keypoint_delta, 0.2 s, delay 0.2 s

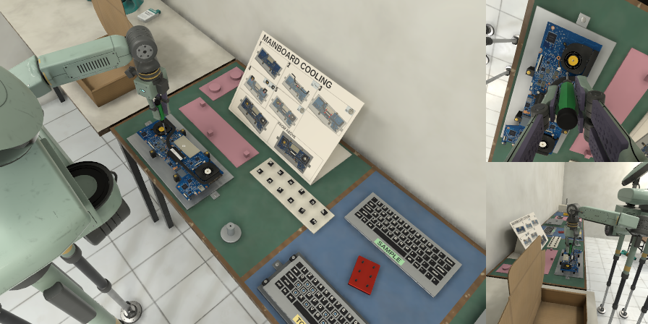R -260 829 799, 0 100 0, 46 0 89, 20. Base. Camera 974, 0 81 59, 100 0 0

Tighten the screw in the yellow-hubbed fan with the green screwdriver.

R501501502498500533501500467
